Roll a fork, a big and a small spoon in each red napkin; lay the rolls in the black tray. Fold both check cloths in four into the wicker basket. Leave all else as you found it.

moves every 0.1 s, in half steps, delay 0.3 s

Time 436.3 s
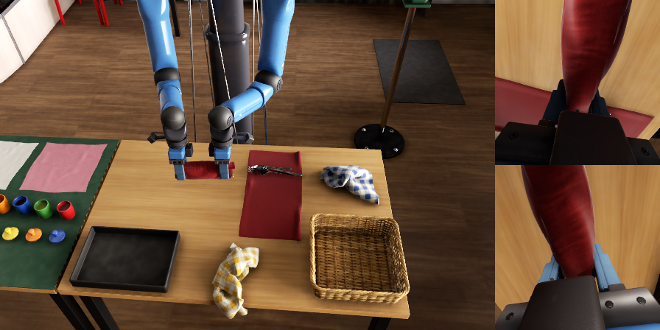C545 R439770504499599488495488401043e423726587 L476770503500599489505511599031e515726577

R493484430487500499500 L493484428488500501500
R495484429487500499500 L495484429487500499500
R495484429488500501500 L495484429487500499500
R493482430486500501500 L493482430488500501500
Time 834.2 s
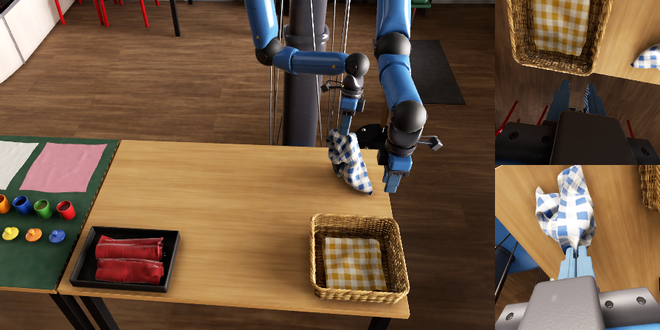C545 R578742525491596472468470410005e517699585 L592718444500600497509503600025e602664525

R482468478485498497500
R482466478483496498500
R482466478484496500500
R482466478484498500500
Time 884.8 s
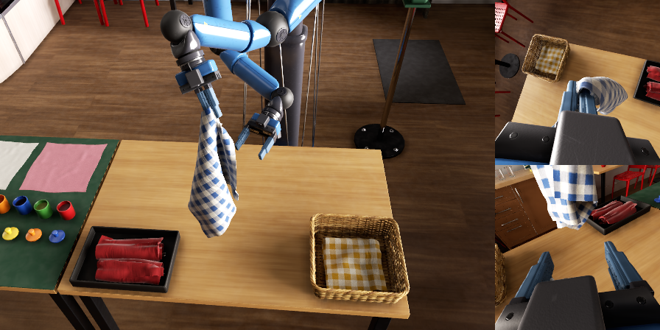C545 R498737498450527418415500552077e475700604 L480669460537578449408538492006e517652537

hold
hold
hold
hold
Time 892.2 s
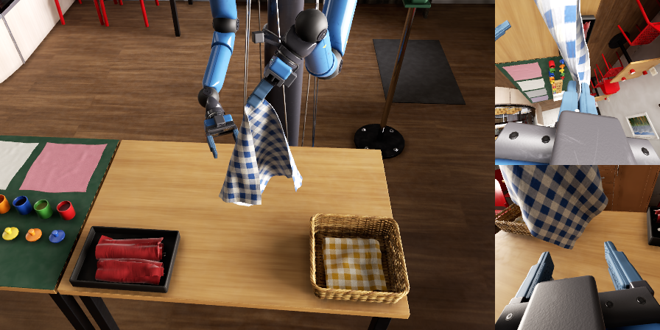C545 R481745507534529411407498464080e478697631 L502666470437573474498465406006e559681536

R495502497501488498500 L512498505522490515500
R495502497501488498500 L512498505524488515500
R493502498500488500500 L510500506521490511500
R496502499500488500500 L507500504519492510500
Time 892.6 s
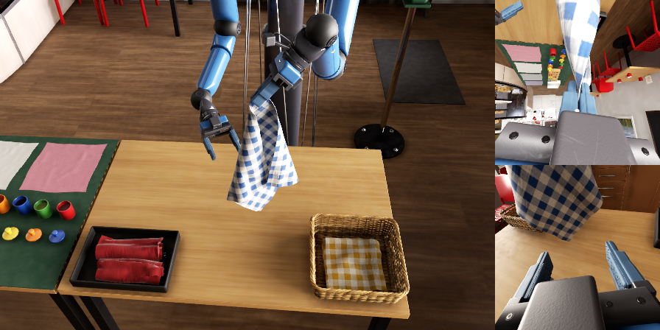C545 R480746507542530414410499456080e480698627 L505666471431570481509482402006e562682536

R498500499502492500500 L505498503514494509500
R498500499502494500500 L503498503510496506500
hold
hold
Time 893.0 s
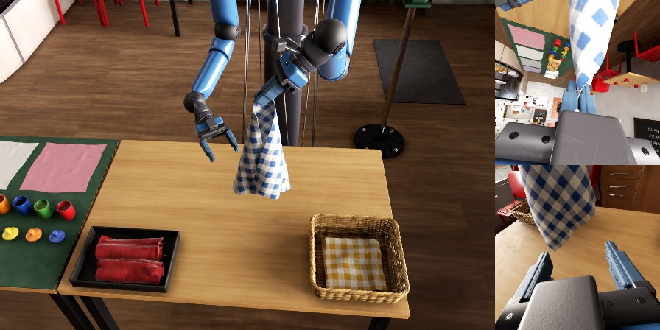C545 R479747506549530418414500449080e479698623 L506666472427567486516497401006e564682536

hold
hold
hold
hold
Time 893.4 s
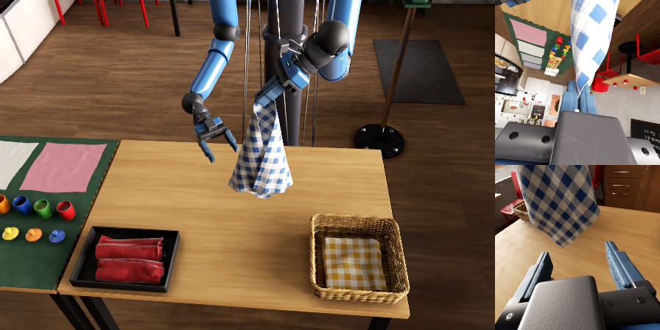C545 R479747506550530419415500447080e479699622 L507666472426566487517500402006e565682536

hold
hold
hold
hold
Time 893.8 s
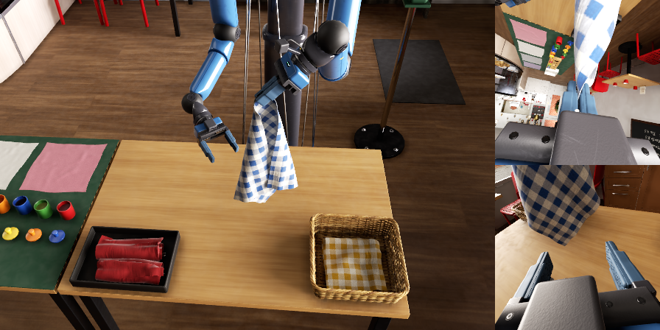C545 R479747506550530419415500447080e479699622 L507666472426566487517500402006e565682536

hold
hold
hold
hold
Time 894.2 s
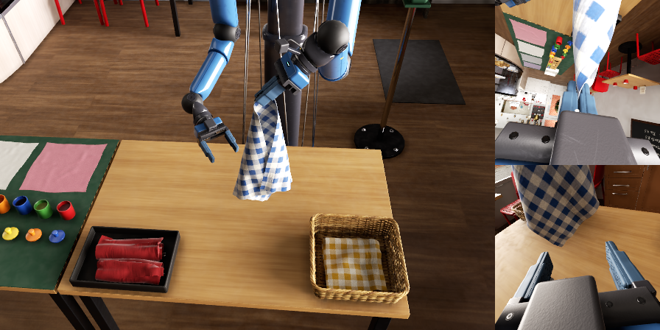C545 R479747506550530419415500447080e479699622 L507666472426566487517500402006e565682536

hold
hold
hold
hold
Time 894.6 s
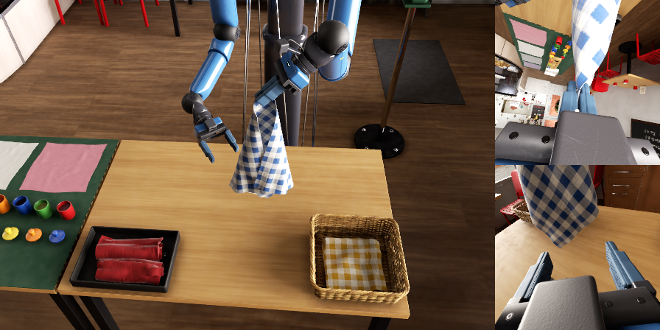C545 R479747506550530419415500447080e479699622 L507666472426566487517500402006e565682536

hold
hold
hold
hold
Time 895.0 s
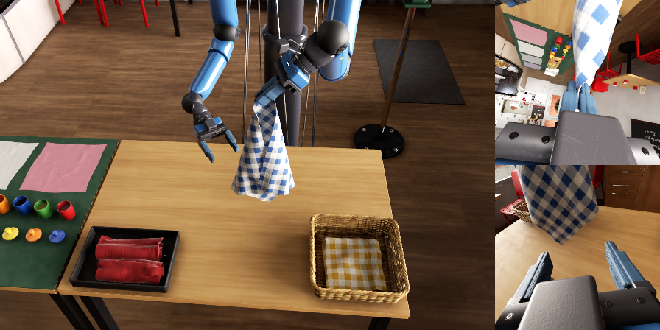C545 R479747506550530419415500447080e479699622 L507666472426566487517500402006e565682536

hold
hold
hold
hold
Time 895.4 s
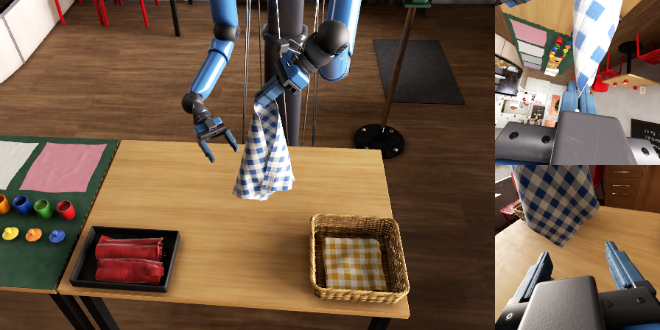C545 R479747506550530419415500447080e479699622 L507666472426566487517500402006e565682536

hold
hold
hold
hold
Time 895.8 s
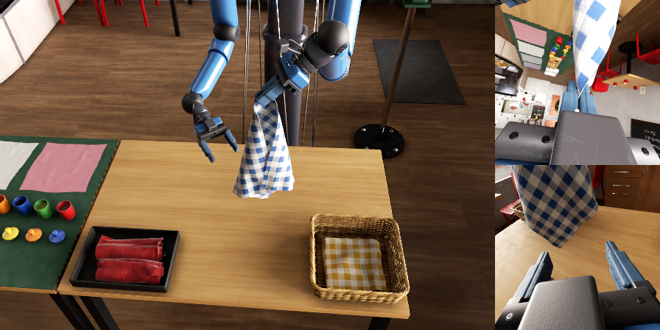C545 R479747506550530419415500447080e479699622 L507666472426566487517500402006e565682536

hold
hold
hold
hold
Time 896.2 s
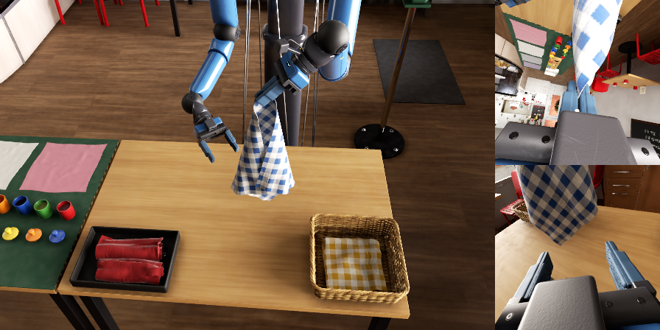C545 R479747506550530419415500447080e479699622 L507666472426566487517500402006e565682536

hold
hold
hold
hold
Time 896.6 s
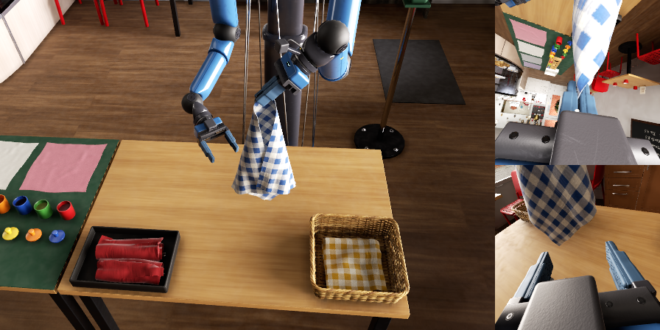C545 R479747506550530419415500447080e479699622 L507666472426566487517500402006e565682536

hold
hold
hold
hold
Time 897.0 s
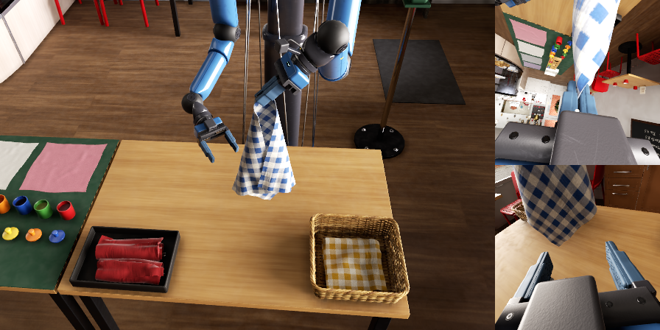C545 R479747506550530419415500447080e479699622 L507666472426566487517500402006e565682536

hold
hold
hold
hold
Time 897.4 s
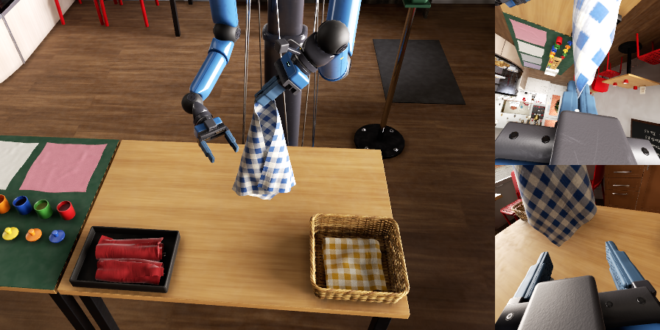C545 R479747506550530419415500447080e479699622 L507666472426566487517500402006e565682536

hold
hold
hold
hold
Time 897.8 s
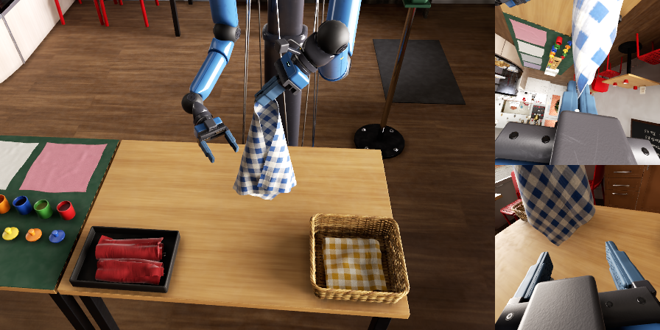C545 R479747506550530419415500447080e479699622 L507666472426566487517500402006e565682536

hold
hold
hold
hold
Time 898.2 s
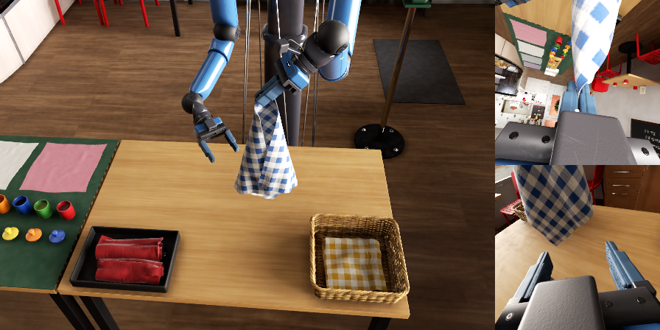C545 R479747506550530419415500447080e479699622 L507666472426566487517500402006e565682536

hold
hold
hold
hold
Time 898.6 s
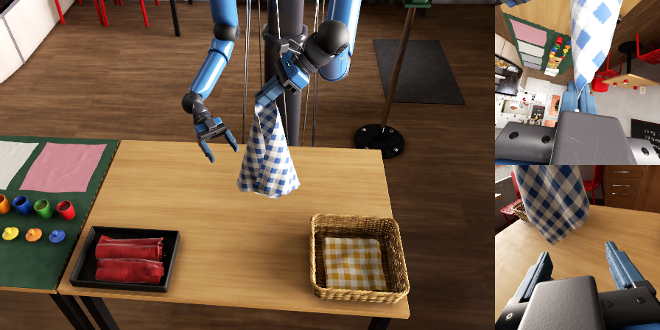C545 R479747506550530419415500447080e479699622 L507666472426566487517500402006e565682536

hold
hold
hold
hold
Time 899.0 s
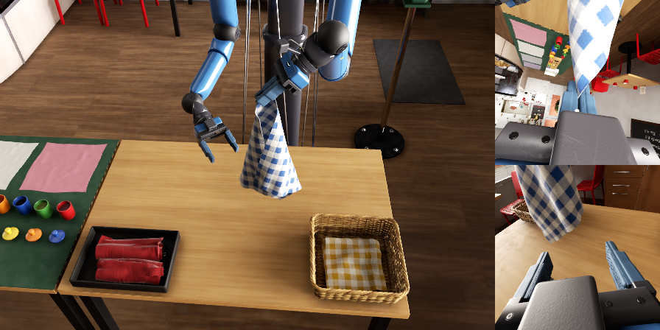C545 R479747506550530419415500447080e479699622 L507666472426566487517500402006e565682536

hold
hold
hold
hold
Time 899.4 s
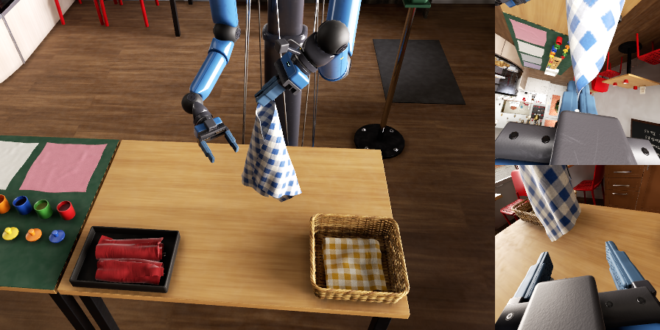C545 R479747506550530419415500447080e479699622 L507666472426566487517500402006e565682536

hold
hold
hold
hold
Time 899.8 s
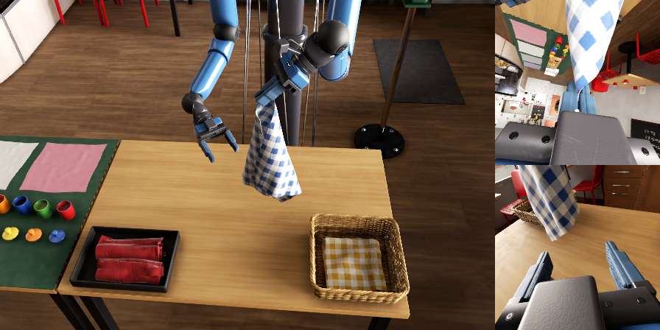C545 R479747506550530419415500447080e479699622 L507666472426566487517500402006e565682536

hold
hold
hold
hold
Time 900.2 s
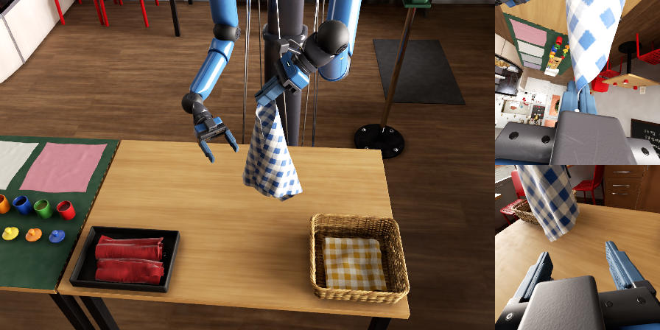C545 R479747506550530419415500447080e479699622 L507666472426566487517500402006e565682536

hold
hold
hold
hold
